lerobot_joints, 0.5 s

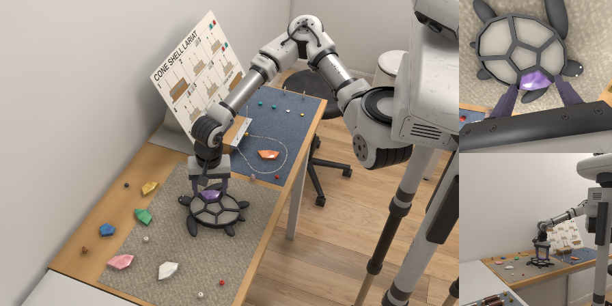R joints 56 103 -108 122 -88 68 -47, 646 6 31, 0 0 -100, 94 35 0, 69. Torso joints 640. Base. Camera 351 832 1040, 20 -69 -70, -96 -28 0
{"j1.pos": 56.3, "j2.pos": 102.9, "j3.pos": -108.1, "j4.pos": 121.9, "j5.pos": -88.3, "j6.pos": 68.1, "j7.pos": -47.5, "grip.pos": 63, "t1.pos": 640.4, "forward.pos": 0.0, "left.pos": 0.0, "turn_left.pos": 0.0}

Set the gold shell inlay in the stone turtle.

{"j1.pos": 56.0, "j2.pos": 104.4, "j3.pos": -105.5, "j4.pos": 120.3, "j5.pos": -85.0, "j6.pos": 69.7, "j7.pos": -46.8, "grip.pos": 62, "t1.pos": 640.4, "forward.pos": -0.1, "left.pos": -0.1, "turn_left.pos": 0.0}
